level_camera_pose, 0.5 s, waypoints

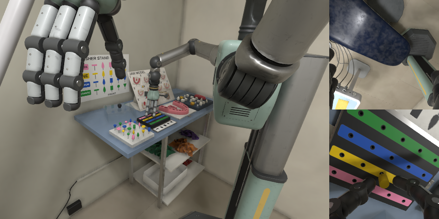R -47 457 1037, 0 99 -11, -10 -11 -99, 23, tips 0 -21 145, 23 96 135, 0 19 147, -23 96 135. L -96 63 248, 0 100 0, 25 0 97, 126, tips 0 76 145, 23 -74 147, 0 -74 147, -23 -74 147. Base. Camera 520, 3 39 92, 100 -7 0
R488614509500599489490489401023t500500500i500500500m500500500r500500500 L476516312500600500525500597126t500500500i500500500m500500500r500500500 B500500500

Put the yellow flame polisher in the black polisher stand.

R482607492500599489493489401023t500499500i500507494r500507494
